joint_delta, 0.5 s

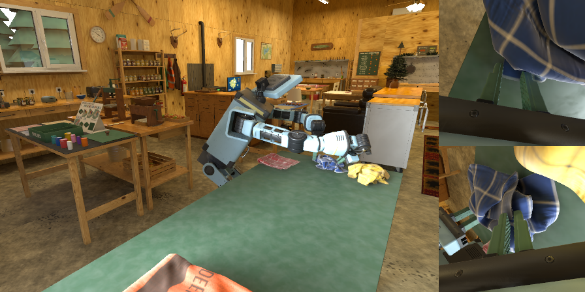R joints 112 27 -67 39 114 -104 -10, 627 -229 860, -31 63 -71, 31 -64 -71, 8. L joints 118 -1 -88 77 85 -91 75, 504 -75 817, -1 0 -100, -5 -100 0, 25. Torso joints 316. Base. Camera 348 -1737 1374, -26 92 -29, 96 27 -2

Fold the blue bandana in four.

R505483497460493493477497 B500500500
